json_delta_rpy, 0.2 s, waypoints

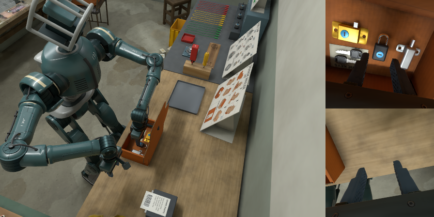R 442 -272 134, -1 1 -100, 15 -99 -1, 48. L 435 -44 55, 0 0 -100, 14 -99 0, 38. Base. Camera 804 -584 1100, -27 58 -77, 88 47 5

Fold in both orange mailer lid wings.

{"right": {"position": {"x": -1.0, "y": 0.6, "z": 0.6}}, "left": {"position": {"x": -14.2, "y": 26.4, "z": 100.0}, "rotation": {"roll": 0.1, "pitch": 0.0, "yaw": -15.8}}, "base": {"forward": 0.2, "left": -0.3, "turn_left": 0.0}}
